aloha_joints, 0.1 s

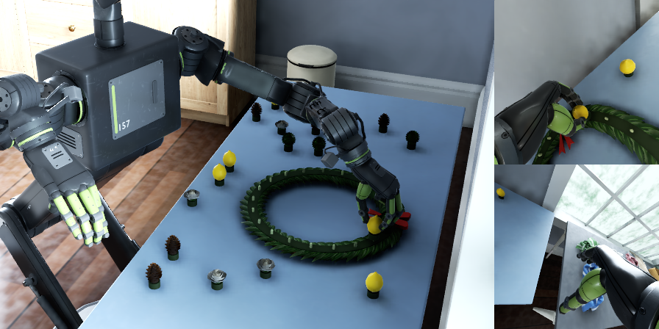R joints 76 89 -39 115 -91 91 -154, 382 -412 1075, 0 0 -100, 100 0 0, 96, tips 15 -12 123, 21 106 124, 4 106 125, -13 107 122, -28 104 102. L joints 62 33 -55 89 35 -85 54, 608 199 856, 0 -1 -100, -98 -21 0, 23, tips 16 -28 124, 25 -66 126, 7 -67 125, -10 -43 56, -22 -42 51. Torso joints 336. Base. Camera 1235 -1046 1775, -54 68 -50, 78 63 2
[1.079, 0.581, -0.954, 1.550, 0.614, -1.478, 0.935, 0.24, 0.016, -0.028, 0.124, 0.025, -0.066, 0.126, 0.007, -0.067, 0.125, -0.010, -0.043, 0.056, -0.022, -0.042, 0.051, 1.328, 1.550, -0.673, 2.012, -1.580, 1.588, -2.688, 1.00, 0.015, -0.012, 0.123, 0.021, 0.106, 0.124, 0.004, 0.106, 0.125, -0.013, 0.107, 0.122, -0.028, 0.104, 0.102, 0.336, 0.000, 0.000, 0.000]

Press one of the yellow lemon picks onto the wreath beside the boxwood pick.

[1.075, 0.580, -0.956, 1.545, 0.611, -1.471, 0.936, 0.09, 0.019, -0.056, 0.114, 0.022, -0.051, 0.120, 0.006, -0.052, 0.119, -0.011, -0.043, 0.056, -0.021, -0.041, 0.052, 1.328, 1.550, -0.673, 2.012, -1.580, 1.588, -2.688, 1.00, 0.015, -0.012, 0.123, 0.021, 0.106, 0.124, 0.004, 0.106, 0.125, -0.013, 0.107, 0.122, -0.028, 0.104, 0.102, 0.336, 0.000, 0.000, 0.000]
